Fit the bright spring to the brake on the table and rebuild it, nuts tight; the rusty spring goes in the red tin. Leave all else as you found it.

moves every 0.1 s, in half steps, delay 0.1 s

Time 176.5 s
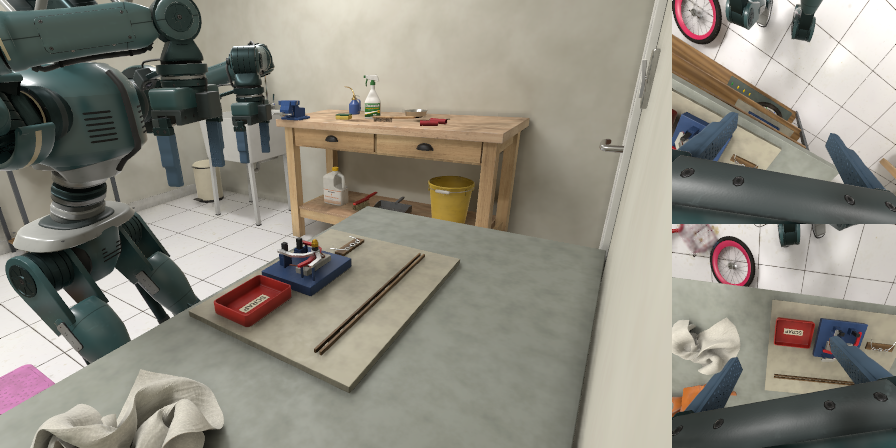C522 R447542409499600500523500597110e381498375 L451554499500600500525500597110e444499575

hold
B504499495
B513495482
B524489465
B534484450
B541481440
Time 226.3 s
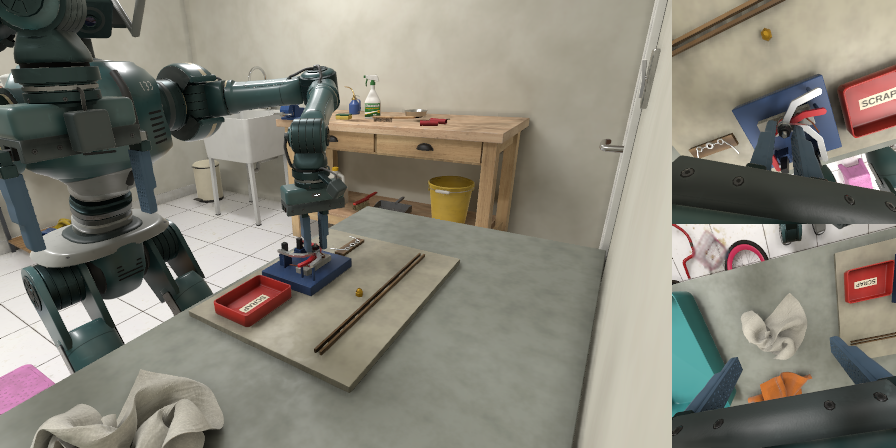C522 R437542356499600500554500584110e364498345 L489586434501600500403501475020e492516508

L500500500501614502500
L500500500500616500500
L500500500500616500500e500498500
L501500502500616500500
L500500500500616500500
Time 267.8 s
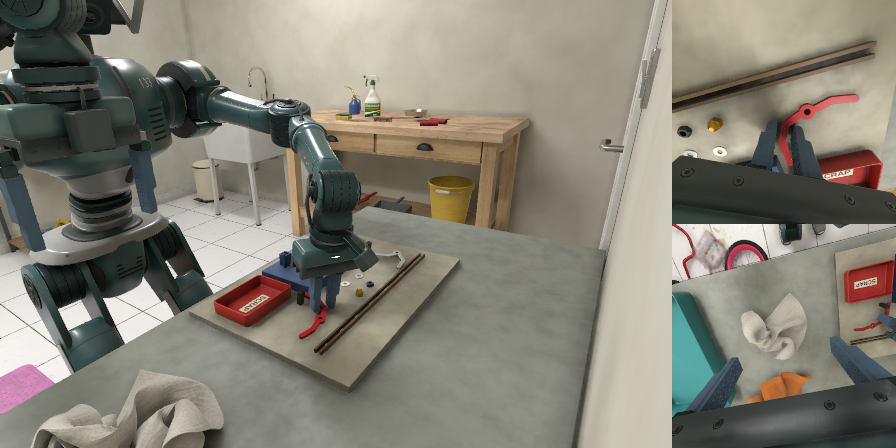C522 R437542356499600500554500584110e364497345 L493600404486599509412492454019e478531469

hold
hold
L500486500
L500466503500504500507
L498440514494528499500
L497422532488556497500
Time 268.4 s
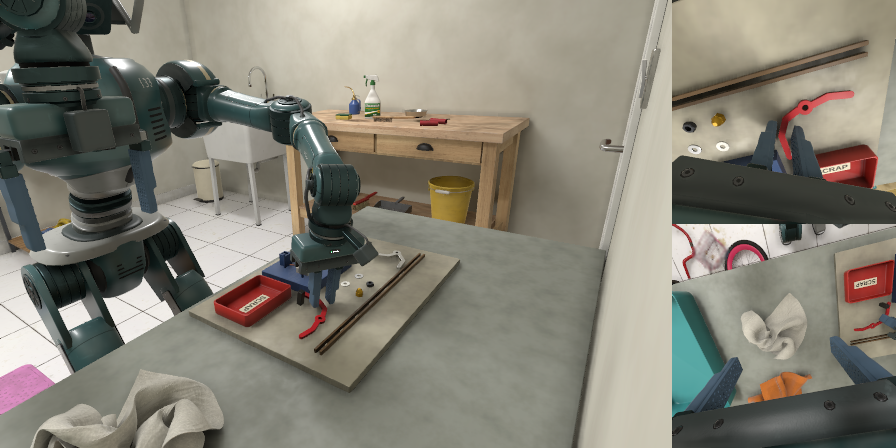C522 R437542356499600500554500584110e364497345 L493597404486599509411492455021e479529470

L494430560488568497500
L489450587488568497500
L486472599489568496500
L484488598491570495500
L489498577494572495500e513488583
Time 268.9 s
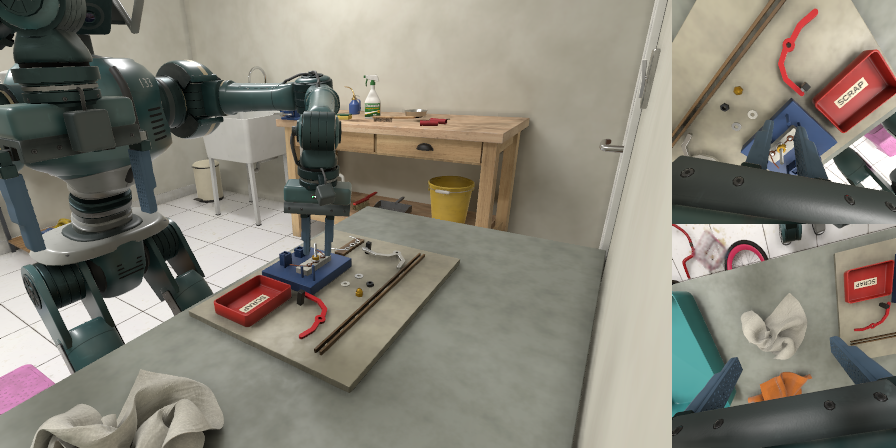C522 R437542356499600500554500584110e364497345 L490581422495600503401494513026e490518495

L493502550495568494500
L497502525496544495500
hold
hold
hold
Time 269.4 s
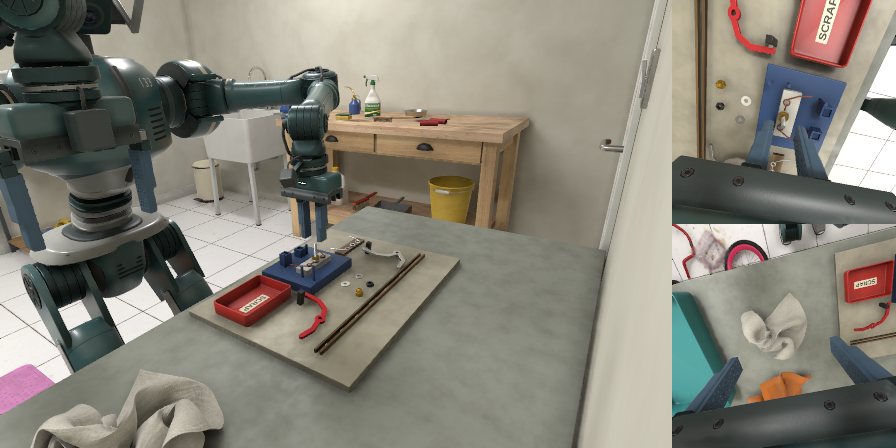C522 R437542356499600500554500584110e364497345 L489581434501600499418501557026e492517510

L500516500501500502500
L500530500
L500542500
L502546499
L501538502
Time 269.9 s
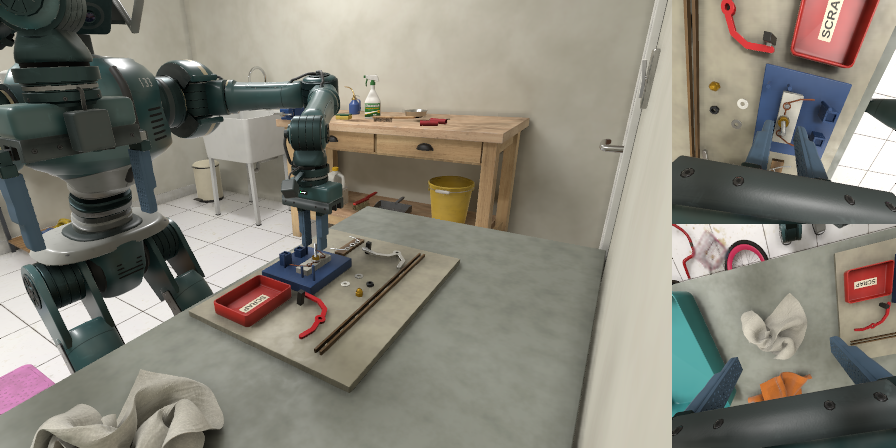C522 R437542356499600500554500584110e364497345 L489586434500600500418500557026e492519509

L501524502
L500512500
hold
L500500500
L500500500500500500483
